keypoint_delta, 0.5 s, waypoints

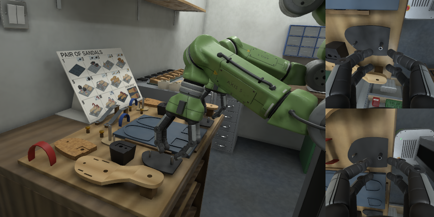R 208 292 825, -15 99 -1, 90 13 -42, 28, tips 18 -22 147, 18 22 147, -18 22 147, -18 -22 147. L 45 289 507, -22 96 -16, 89 13 -43, 27, tips 18 22 146, 18 -22 147, -18 -22 147, -18 22 147. Base. Camera 365, 2 33 94, 100 -7 0

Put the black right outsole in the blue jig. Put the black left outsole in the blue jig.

R498516500496499502504501498t500500499i500500500m500500500r500500500 L498516498504500498496500502t500501499i500500500m500500500r500501500 B500500500
